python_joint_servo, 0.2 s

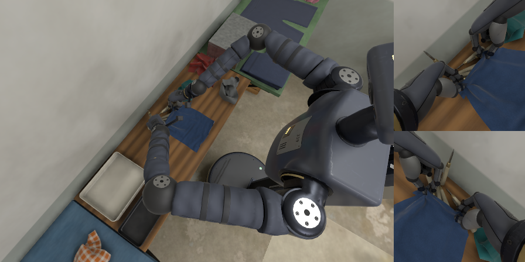R joints 88 18 -126 81 43 -29 91, 615 -28 19, -2 17 -98, 97 24 3, 0, tips 17 44 122, 23 56 125, 5 54 124, -10 43 56, -22 42 51. L joints 89 27 -129 82 56 -17 68, 614 91 18, -5 -17 -98, -92 39 -2, 0, tips 17 -44 123, 25 -56 126, 6 -51 125, -10 -43 56, -22 -42 51. Torso joints 714. Base. Camera 311 347 876, 14 -35 -92, -85 -52 7
right.servo_j([1.530, 0.323, -2.196, 1.422, 0.758, -0.510, 1.593])
right.gripper.move(0.000)
right.move_thumb(0.017, 0.044, 0.122)
right.move_index(0.023, 0.056, 0.125)
right.move_middle(0.005, 0.054, 0.124)
right.move_ring(-0.010, 0.043, 0.056)
right.move_little(-0.022, 0.042, 0.051)
left.servo_j([1.558, 0.468, -2.250, 1.425, 0.976, -0.296, 1.187])
left.gripper.move(0.000)
left.move_thumb(0.017, -0.044, 0.123)
left.move_index(0.025, -0.056, 0.126)
left.move_middle(0.006, -0.051, 0.125)
left.move_ring(-0.010, -0.043, 0.056)
left.move_little(-0.022, -0.042, 0.051)
torso.move(0.714)
base.move(0.000, 0.000, 0.000)

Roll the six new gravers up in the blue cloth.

right.servo_j([1.529, 0.321, -2.198, 1.417, 0.763, -0.506, 1.590])
right.move_thumb(0.018, 0.060, 0.115)
right.move_index(0.021, 0.046, 0.121)
right.move_middle(0.005, 0.046, 0.120)
left.servo_j([1.558, 0.465, -2.253, 1.421, 0.982, -0.292, 1.185])
left.move_thumb(0.017, -0.059, 0.117)
left.move_index(0.022, -0.044, 0.122)
left.move_middle(0.005, -0.044, 0.121)
left.move_little(-0.021, -0.041, 0.052)
